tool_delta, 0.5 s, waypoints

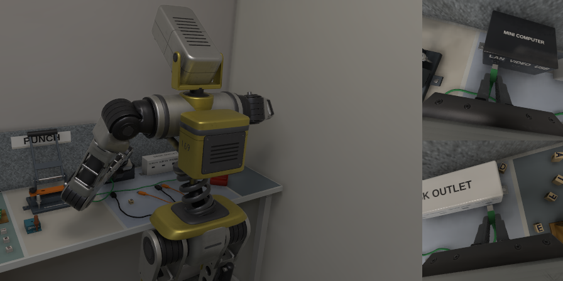R -59 658 1601, -24 91 33, 81 0 58, 13. L -364 657 1375, -35 79 50, 82 0 58, 13. Base. Camera 707, 3 32 95, 100 -8 0

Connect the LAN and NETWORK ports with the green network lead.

R517500508500500500487 L516500511500500500487 B500500500
